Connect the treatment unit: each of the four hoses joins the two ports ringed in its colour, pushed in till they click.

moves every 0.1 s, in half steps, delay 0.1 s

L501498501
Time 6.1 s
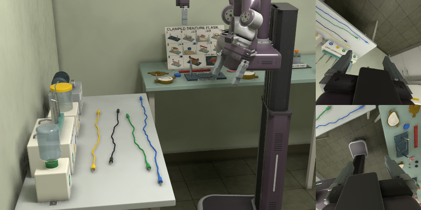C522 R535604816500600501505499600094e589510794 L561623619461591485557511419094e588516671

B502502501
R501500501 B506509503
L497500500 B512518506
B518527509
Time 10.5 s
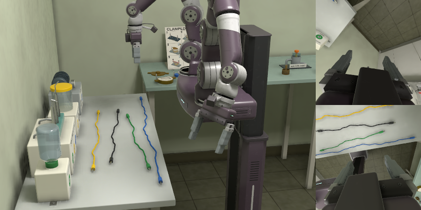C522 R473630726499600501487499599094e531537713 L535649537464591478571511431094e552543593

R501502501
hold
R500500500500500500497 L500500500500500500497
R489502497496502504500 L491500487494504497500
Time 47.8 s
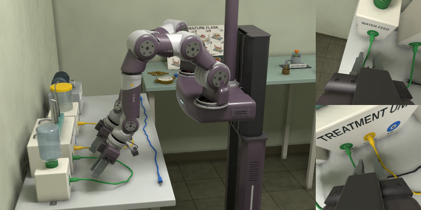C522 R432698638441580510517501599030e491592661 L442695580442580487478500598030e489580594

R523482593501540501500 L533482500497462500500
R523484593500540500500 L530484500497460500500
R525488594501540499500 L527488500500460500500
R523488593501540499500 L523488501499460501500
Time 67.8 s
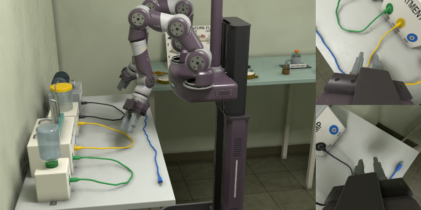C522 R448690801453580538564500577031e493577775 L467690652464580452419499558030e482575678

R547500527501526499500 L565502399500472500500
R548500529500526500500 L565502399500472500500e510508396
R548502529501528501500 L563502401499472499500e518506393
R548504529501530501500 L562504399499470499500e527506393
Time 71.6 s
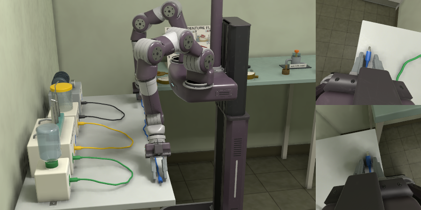C522 R472712816492579561599500513028e481597780 L499712593507581442401500488030e492596624

hold
R503498500500500500473 L503498500500500500470
hold
hold
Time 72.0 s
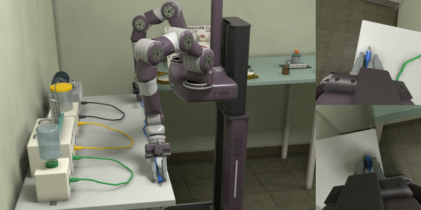C522 R472712816492579561599500513015e481597780 L500712593507581442401500488014e492596624

hold
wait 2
R500480500 L500480503
R499460499 L498460507
R496436498499494501500 L494436517500506500500
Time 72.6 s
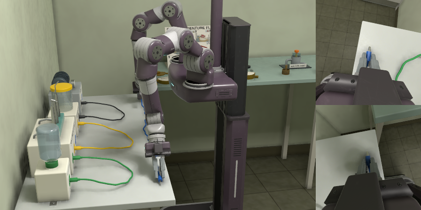C522 R471708816492579561599500514015e481593780 L499709594507581442401500488014e492593625

R492422497500486500500 L488422528500514500500
R482416492500476500500 L477414543500524500500
R472416488500470500500 L465414557500530500500
R460422486500466500500 L452422569500536500500
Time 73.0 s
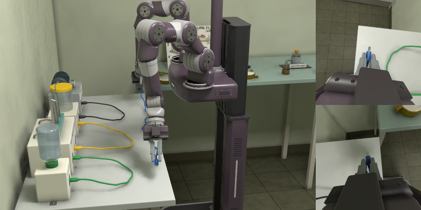C522 R468691814482579558596500529015e489577778 L494692602498581441400500503014e494576636

R453434484500464500500 L445432576500538500500
R444448481500462500500 L436446581500538500500
R440458479500460500500 L430458584501538501500
R437468479500460500500 L423468588501540501500
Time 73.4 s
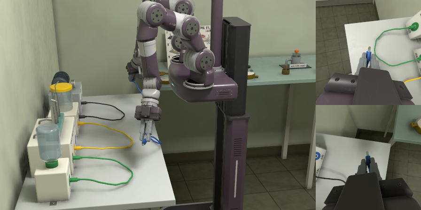C522 R457679810468579552585500553015e495567776 L481680618482580443405500530014e494564653

R436476478499460501500 L422478586503540500500
R431486479499460501500 L419486586503542500500
R431494479499460501500 L417494585501542501500
R431502479499460501500 L418502582501542501500
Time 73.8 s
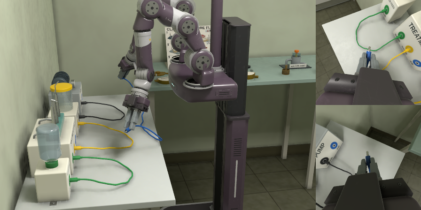C522 R443676805454579541567500575015e495567776 L464677635467581451417500555014e492561666

R430508477499460501500 L418510579501542499500
R433516480499460501500 L421516573503540500500
R433520480499458501500 L422522569501542501500
R437526482499460501500 L428528564501542501500
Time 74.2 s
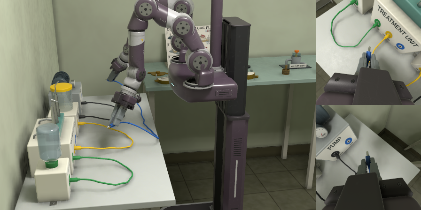C522 R428679801445579526542500591015e492572778 L447680651455581462436500577014e487565673

R441530484499460501500 L433530557501542501500
R444536486499460501500 L436536551501542501500
R449540490499460501500 L440540544503540500500
R452544490499460501500 L445546535503540500500
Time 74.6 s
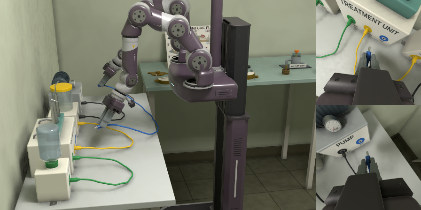C522 R416687798440579509515500599015e485581783 L433687661446581477460500592014e481573675

R456546491499460501500 L451548526501540501500
R466544493497466500500 L463544516501536501500
R478538496499474501500 L473536509501530501500
R483530497500484500500 L481530504
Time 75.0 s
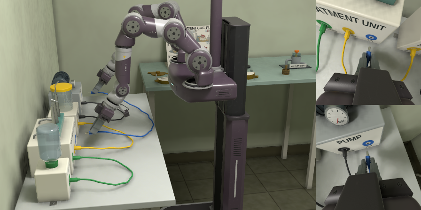C522 R408696797439579494491500600015e475589790 L425697665442581491484500599014e475582671

R486526497 L484528501500506500500
R490518498 L489520500
R496512498 L494510500
hold
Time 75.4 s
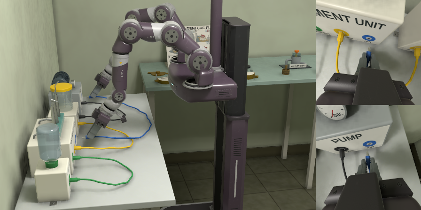C522 R406701797440579492488500599015e472593790 L422701666442581492487500599014e473587671

hold
hold
hold
L501500499
R503498497 L502500496
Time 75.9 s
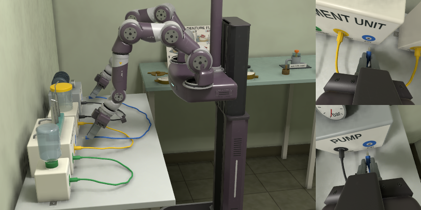C522 R406701797440579493488500599015e472594790 L422701666442581492487500599014e473587671

hold
hold
hold
hold
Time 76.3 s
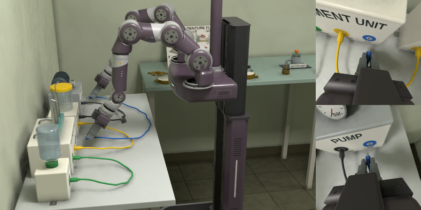C522 R406701797440579492488500599015e472594790 L422701665442581492487500599014e473587671

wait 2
R496496504 L496500496
R490496510 L489500491
R488496511 L485500490
R487498509 L485498492
R487496504 L486498494
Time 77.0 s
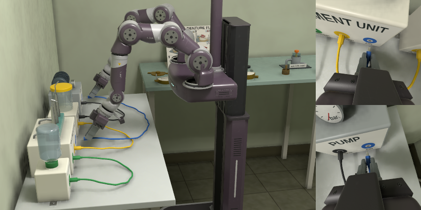C522 R404701799440580492488500599015e470594791 L419702664442581492487500599014e472588670

R489496502 L487498495
R489496500 L489498497
R490498498 L489498497
R489498497 L487498498
